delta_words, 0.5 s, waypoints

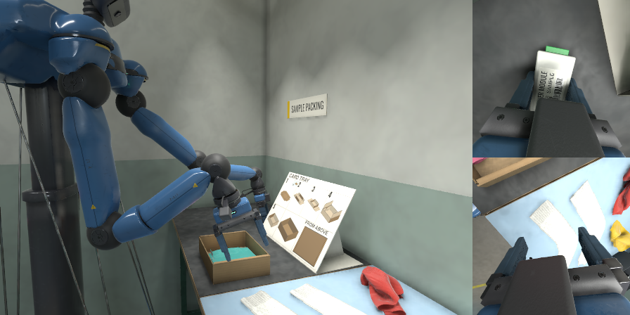R 24 306 712, 34 94 4, 93 -34 11, 94. L 148 439 1392, 25 97 -6, -23 0 -97, 58. Base. Camera 462, 0 10 100, 100 1 0

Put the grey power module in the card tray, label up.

R right 0 tipaway 0 L left 35 up 40 near 10 cw 3 close 4 B500500500
